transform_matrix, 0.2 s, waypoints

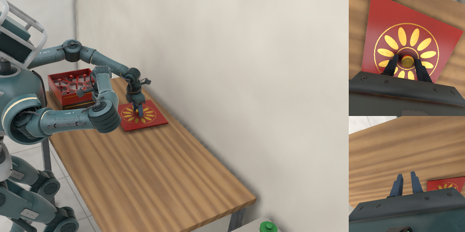R 340 -171 175, 1 1 -100, 1 100 1, 22. L 608 19 31, 19 0 -98, 0 -100 0, 46. Base. Camera -184 -1435 1103, 48 69 -55, 85 -52 9
right matrix: -1.000 0.014 0.005 0.340 0.014 1.000 0.008 -0.171 -0.005 0.008 -1.000 0.175; gripper: 0.022
left matrix: 0.982 -0.004 0.188 0.608 -0.003 -1.000 -0.004 0.019 0.188 0.003 -0.982 0.031; gripper: 0.046
base: 0.000 0.000 0.000

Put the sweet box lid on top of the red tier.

right matrix: -1.000 0.014 0.005 0.340 0.014 1.000 0.009 -0.171 -0.005 0.009 -1.000 0.175
left matrix: 0.982 -0.004 0.187 0.607 -0.004 -1.000 -0.004 0.019 0.187 0.004 -0.982 0.032; gripper: 0.006
